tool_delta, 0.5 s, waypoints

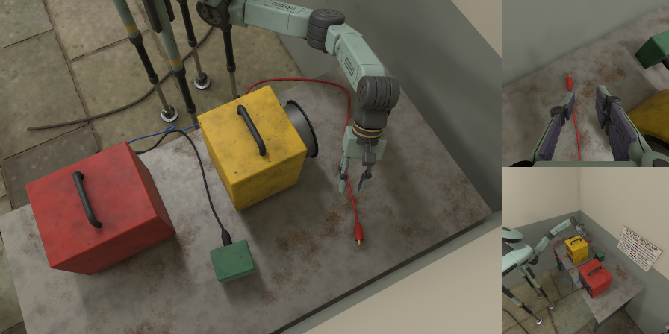R 237 893 284, -6 84 -53, -99 -1 11, 36. Base. Camera 1082, -1 94 35, 100 1 0

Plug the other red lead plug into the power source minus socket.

R490444619507503490500
